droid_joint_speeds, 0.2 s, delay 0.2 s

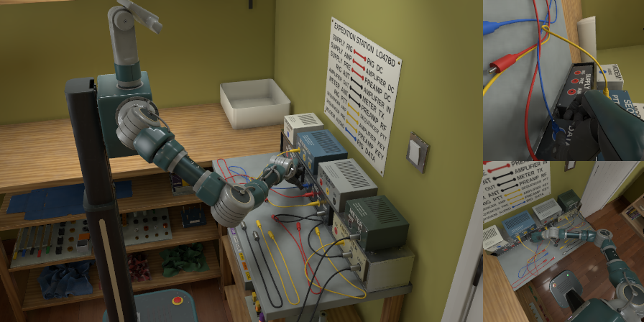R joints 52 38 -73 91 60 -29 -54, 617 -15 55, 66 3 -75, -1 100 3, 11, tips 18 28 107, 17 65 108, 7 43 70, -10 41 61, -22 39 57. Torso joints 728. Base. Camera 71 -1412 1031, 19 84 -51, 97 -23 -1

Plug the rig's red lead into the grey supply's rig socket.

[0.03, -0.20, 0.12, 0.35, -0.43, -1.30, 1.33, 0.89, 0.000, 0.000, 0.000, 0.000, 0.000, 0.000, 0.000, 0.000, 0.000, 0.000, 0.000, 0.000, 0.000, 0.000, 0.000, 0.000, 0.000, 0.000, 0.00]
